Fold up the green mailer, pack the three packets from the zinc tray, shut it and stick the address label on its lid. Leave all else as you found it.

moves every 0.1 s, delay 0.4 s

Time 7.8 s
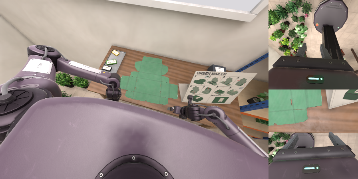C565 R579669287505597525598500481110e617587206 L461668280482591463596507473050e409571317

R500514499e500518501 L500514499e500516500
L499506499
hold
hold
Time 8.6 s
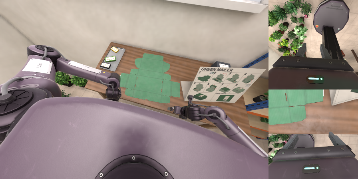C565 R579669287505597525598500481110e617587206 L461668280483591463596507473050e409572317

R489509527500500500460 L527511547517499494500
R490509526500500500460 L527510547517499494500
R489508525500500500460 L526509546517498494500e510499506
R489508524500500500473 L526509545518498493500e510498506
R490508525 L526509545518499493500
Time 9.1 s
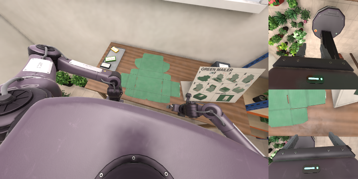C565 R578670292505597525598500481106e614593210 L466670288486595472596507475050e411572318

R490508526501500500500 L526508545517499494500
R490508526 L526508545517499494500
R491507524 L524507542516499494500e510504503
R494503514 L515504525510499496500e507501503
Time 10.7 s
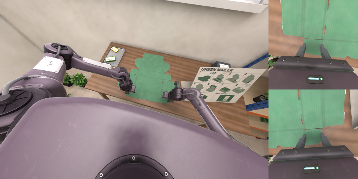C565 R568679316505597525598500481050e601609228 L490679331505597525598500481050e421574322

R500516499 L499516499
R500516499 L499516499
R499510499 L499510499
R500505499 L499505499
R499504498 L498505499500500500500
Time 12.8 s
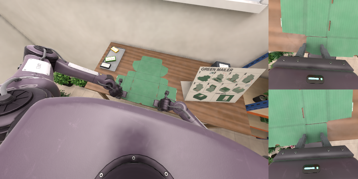C565 R551684301508596525596500472050e599610221 L475684324508596526596500472050e407571316

R551498495500499500500 L463498518
R548498496 L466498518
R529499497 L479499511
R510499499
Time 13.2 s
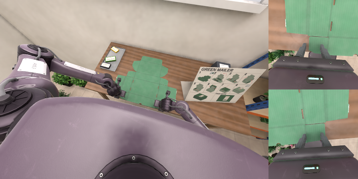C565 R554681300508597525596500472050e600609218 L471681324507597525596500472050e403568313

R501500500500500500500 L499499500
hold
R501500499 L501499499500499500500
R505499502500499500500 L505499500e505500506
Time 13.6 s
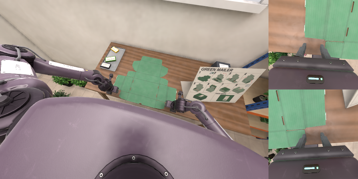C565 R573680299507597525596500473050e607602214 L457681332507597525596500472050e394563307

R508501505 L508500501500499500500e507501508
R506507505 L506506500e509504508
R501512502 L504512498
R498512499 L502511498
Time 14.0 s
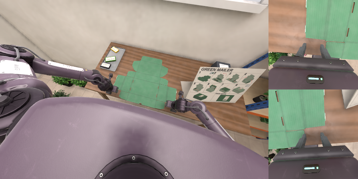C565 R573680299507597525596500473050e608602213 L457681332507597525596500473050e394563306

R496507500 L502507498
R493503500 L505503497
R490501501 L509500497
R491495502 L509495497
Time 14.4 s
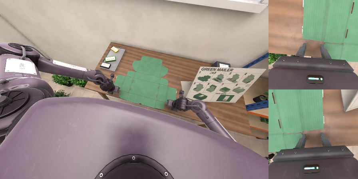C565 R575683301507597525596500474050e607602215 L459683332507597525596500474050e397564309

R493489502 L506488498
R491483502 L508482497
R488480501 L510480496
R485479502501499502500 L514479495
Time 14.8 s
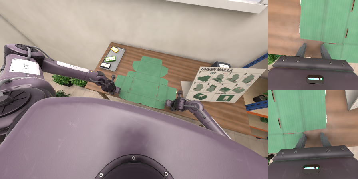C565 R573685302508597525596499473049e607603216 L462685332506597525597501474048e399566311

R481480503e489510509 L518479494
R477481505 L523480493
R473484506 L527483492e516498514
R468489508 L532488491
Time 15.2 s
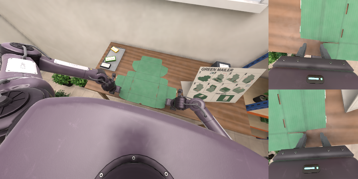C565 R572678302509597524596498473049e605605216 L463678331505597525597502474048e398564310

R467492510 L534493491
R466498509 L534499490
R466505508e475512512 L533505489
R469512507e490505508 L531512489e535515514
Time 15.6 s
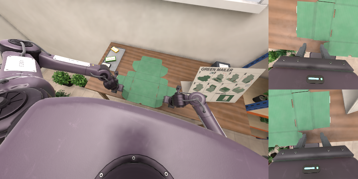C565 R564670304507597525597500474050e598611221 L471670329507597525596500474049e401562314

R472518506e507497512 L527518491e532516510
R480522504 L521522494e525517504
R487523503 L514523495e518515501
R493520502 L508519496e512510500
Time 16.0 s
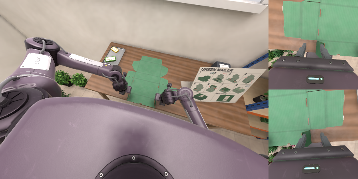C565 R549669308507597525597500474050e585618227 L485669325507597525596500474049e414567321

R497515500 L504514498
R499508499 L501508498
R499502498 L500501499
R499483498 L499482499
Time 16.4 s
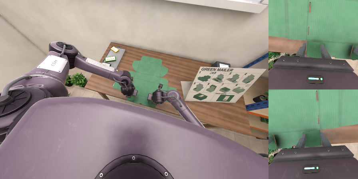C565 R539678310507597525597500474050e589615233 L495678323506597525597500474050e426574323

R500461499 L498461500e492483504
R508453502 L493454505e487477504
R516458502e415522473 L487458510e483476501
R527472507e433510483 L482470521
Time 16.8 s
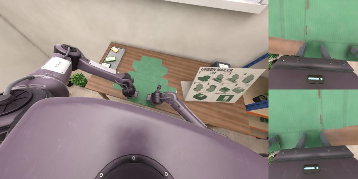C565 R539682311507596526597500474050e592614236 L496682323507597525597500474049e427576324

R538488516e471502502 L480485535
R544497526e496501515 L480496545
R546500529e505500522 L481500548
R543503531 L483504547
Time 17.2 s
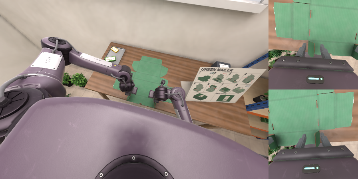C565 R541664312506596526597501475050e566622225 L493665324507597525596500474050e421567324

R539508532 L485508546
R536512532 L487512545
R536513533 L489513546e510502505
R537513534 L489513547e514502507
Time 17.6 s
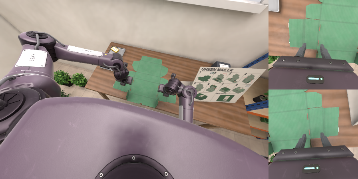C565 R559662322506597524597500474050e559623229 L484661342507597525596500474050e412561321

R537513534 L489513547e518505508
R530519528 L490519540e520510507
R522527520 L492527528
R514523510 L495523515
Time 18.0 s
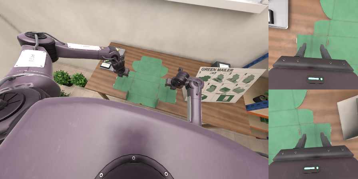C565 R575667337507597524597500474050e573620241 L478667363507597524596500474050e413562321

R506509502
L500500498
R499499497
R500500498
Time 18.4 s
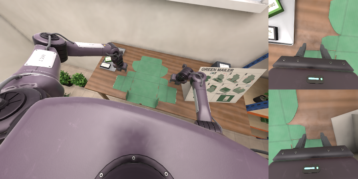C565 R587676350506597524597500474050e584613251 L473676381507597524596500474050e420565323

hold
hold
hold
R500499498
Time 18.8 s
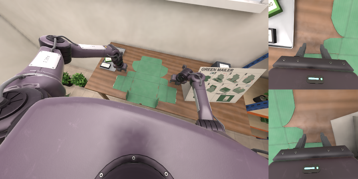C565 R589678351507597525597500474050e585612252 L473678382507597525596500474050e422567324

hold
hold
hold
R499509500 L501509498500499500500
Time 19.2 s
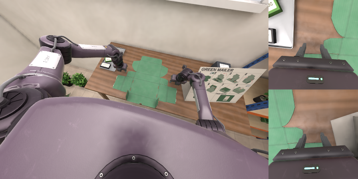C565 R589679351507597525597500474050e585612252 L473679382507597525596500474050e422567324

R499518502500499500500 L502518497
R499516501 L502516497
R498508500 L503508498
R494502500 L506503496
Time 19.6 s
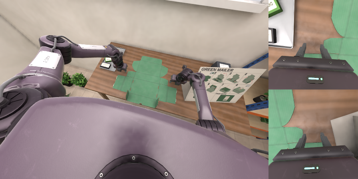C565 R589679351507597525597500474050e585612252 L473679382507597525597500474050e422567324

R490501501 L509500495
R491495501 L509495496
R493488501 L507488498
R492482502 L509481497
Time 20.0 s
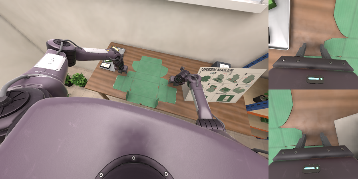C565 R588685352507597525597500475050e586612253 L474685382506597525597500475049e425571324

R489480501 L511479495e500489503
R486479502 L514478495e503489504
R482479503 L518478494
R477481505 L523480493
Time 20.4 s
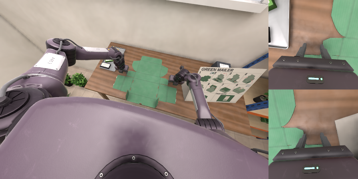C565 R587682352508597524597499474049e585612253 L475682381505597525597501475048e425570324

R472484507 L528483492
R467489508 L533488490
R467493509 L534494490
R467497508 L535498490e527502506
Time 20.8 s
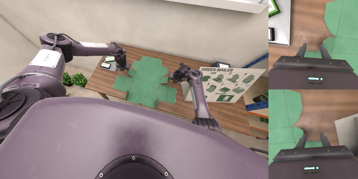C565 R582672354508597525597499474049e582613254 L479673380505597525597501475048e424566326

R467504507 L533504489
R470512506 L530511490
R473518506 L527518490
R479521504 L521522493
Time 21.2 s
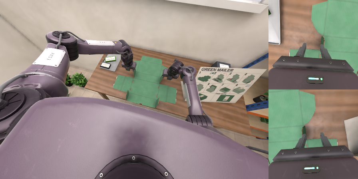C565 R568668357507597525597500475050e576613257 L493668376506597525597500475049e430565327

R486522502 L514522495
R492519501 L508519497
R495514500 L504514498
R498508499 L501508498
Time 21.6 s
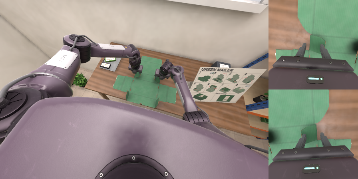C565 R556675360507597525597500475050e573612261 L506675373506597525597500475049e441569328

R499501499e502496505 L500501498
R499483499 L500482499e497489504
R499461498500500500460 L499461498500500500460e488479507
R497449494500500500460 L500449495500500500460e486474507
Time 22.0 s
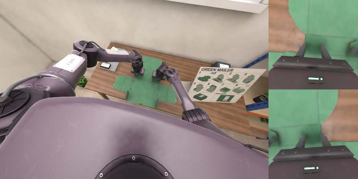C565 R553682361507597525597500475050e572611264 L509682373507597525597500475049e447574327

R495452487500500500460 L497452487500500500460e486477505
R509470476499500500500 L480470484499500501500
R526489465497500500500 L461490483498500501460
R535499460497500500500 L452499483497499501469
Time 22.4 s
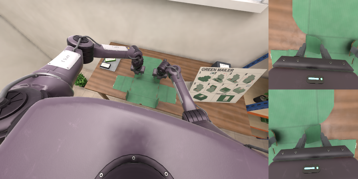C565 R552671360506597525597500475050e572611262 L509671371507597525597500475049e444570327

R535501460497500500500 L451501483497500501500
R537503462497500500460 L451504485497500501500e461494487
R539507465496500501468 L451507489497500501500e466495486
R541512469496500501500 L452511495497500501500e471497486
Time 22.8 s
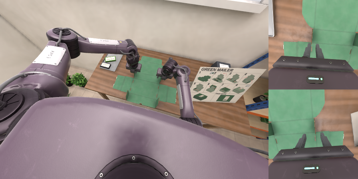C565 R558661350506597524597500475050e566616255 L498661365506597523597500475010e432563328

R542516473497500500500 L452516498497500501500
R544517476497501500500 L453517500497500501500
R542519476496501501500 L455519500497500501500
R532525481 L464525500498500501500
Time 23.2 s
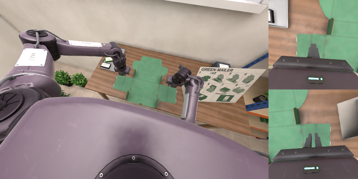C565 R575664335504598519597501475004e561621244 L477663360505598519597500475000e414561322

R522529486499500500500 L475529499498500500500
R513520492 L488519499499500500500
hold
hold
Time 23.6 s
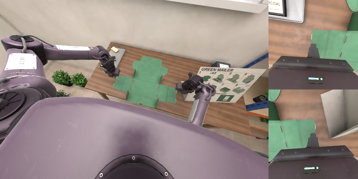C565 R593672325503599514597501475000e565621240 L457672360504599515597500475000e404561315

R499499498
hold
hold
L501498499
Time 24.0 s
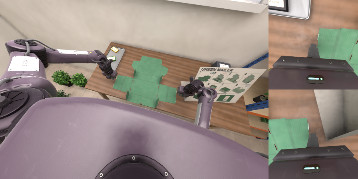C565 R597679323503599514597500475000e573621235 L452679360504599513597500475000e403564314

R500498499
R500498499 L501498499
hold
hold
hold
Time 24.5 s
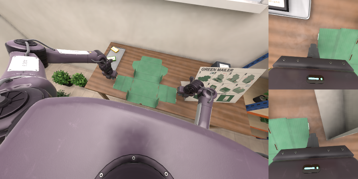C565 R597679323503599514597500475000e573621235 L452679360504599513597500475000e403564314

R500509500 L501510498e508503505
R499518500 L502519497
R499517499 L503516498
R498509500500500500500 L504508498
R494503500 L506503497
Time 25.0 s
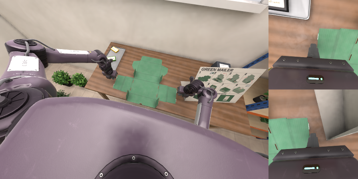C565 R597679323503599514597500475000e573621235 L452678360504599513597500475000e403564314

R491500501 L509499496
R493494501 L509494496
R495488501 L507487498
R493483501 L509481498
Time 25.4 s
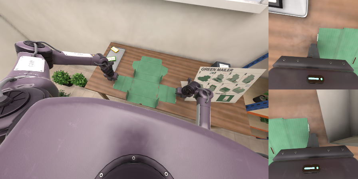C565 R596685323504599514597500475000e577620233 L453685360504599513597500475000e406567316

R490481502 L511480497
R486481503 L514480496
R483481504 L518479495
R478482505 L523480493
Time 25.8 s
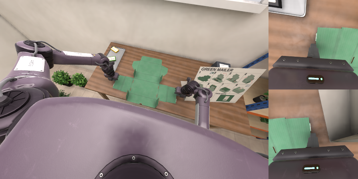C565 R595683323505599513597499474000e576620234 L454683359502599514597501475000e406566316

R473484507 L528482492e509494508
R468489508 L533488491
R466495509 L537494490
R466501509e500499505 L537500489
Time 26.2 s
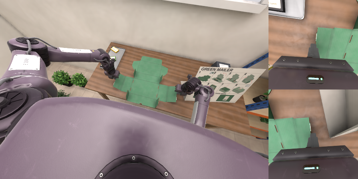C565 R591674325505599513597498475000e568621237 L458674359502599514597502475000e405563316

R466506508e508498504 L536506489
R470513507 L532513490
R475517505 L526517492
R484515503 L517514494
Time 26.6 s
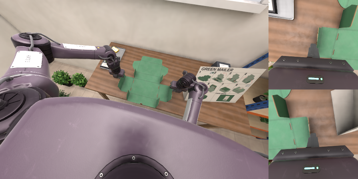C565 R579668328504599513597499475000e560622240 L471668356503599513597500475000e410562320

R494509500 L507508497
R512499495 L487500502
R528493491 L471494506
R532498490 L466498508e480492493
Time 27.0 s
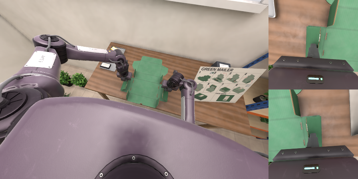C565 R565674331504599513597499475000e565621240 L484674352503599513597500475000e420567323

R527508492 L472507506e488496495
R518518495 L484517504
R508523498 L495523501
R502521498 L500521499
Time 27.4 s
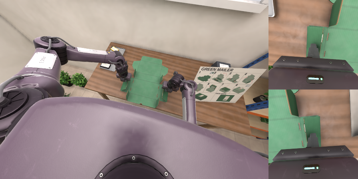C565 R570674330503599514597500475000e566621239 L479674353503599513597500475000e417567322

R498514499 L502513499
R495506500 L504506498
R494500500 L505500497
R493494500 L505494497
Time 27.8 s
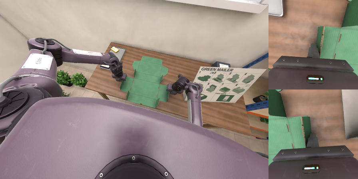C565 R578681328503599513597500475000e574620237 L472681355504599513597500475000e414568320

R494488501 L505487497
R493483502 L507483498
R492482501 L509482497
R489481502 L511481496
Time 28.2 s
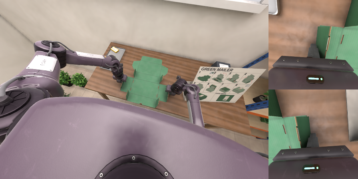C565 R577685328504599513597499475000e576620237 L472685355503599514597501475000e416570321

R487481503 L514480496
R485482503 L516481495e506492505
R482484504 L519483495
R481487505 L520485494
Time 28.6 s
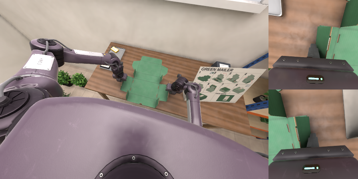C565 R576679328505599513597499475000e572621237 L473679355502599514597501475000e415568321

R484490504 L518489495
R500498499 L501497499
R519503493 L482501504
R527500484 L471492502502500499500
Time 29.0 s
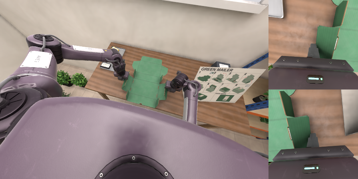C565 R572671330505599513597499475000e563622240 L477671354502599514597501475000e416564322

R522496474 L473477497505500498500
R508494466 L486463495508500498500
R496493461 L502456495509500498500e484483492
R492494461e473501470 L526469494506500498500e509490508
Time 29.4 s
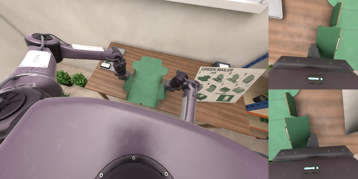C565 R572670329504599513597500475000e560622240 L477669354503599513597500475000e414563321

R491496462e477498467 L545488492502500500540
R488497465e481496465 L554500490500500501540
R484499468500500502500e486494463 L553505489500500500540
R475502472501500504500e492492463 L550510487500500500540
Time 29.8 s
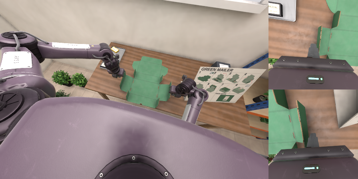C565 R577667316503599514597500475000e551623232 L471655353506597524597500475000e402557315

R467505476501500504500e499492466 L548514487500499500540
R465507478501500505500 L548516487500500500540
R466508480501500505500 L546519489500500500540
R467510483502500505500 L538529491500500500540
